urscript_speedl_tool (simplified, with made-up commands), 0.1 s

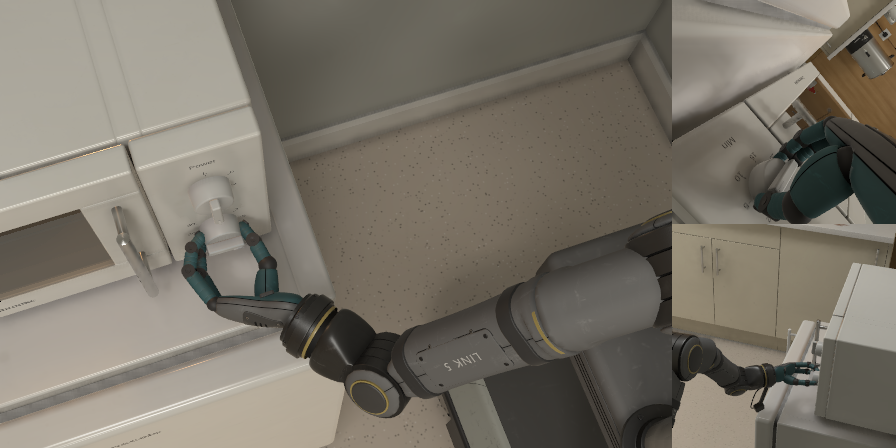R -90 894 309, -34 0 94, -94 6 -34, 31, tips 14 16 104, 18 59 105, 4 59 105. Camera 990, 3 94 34, 100 -3 0

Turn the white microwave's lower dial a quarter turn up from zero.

speedl(in_tool([0.000, 0.000, 0.000, 0.00, 0.00, 0.00]), a=5)
rq_move(205)
set_thumb([-0.019, -0.032, 0.024])
set_index([0.001, 0.020, 0.010])
set_middle([0.000, 0.000, 0.000])
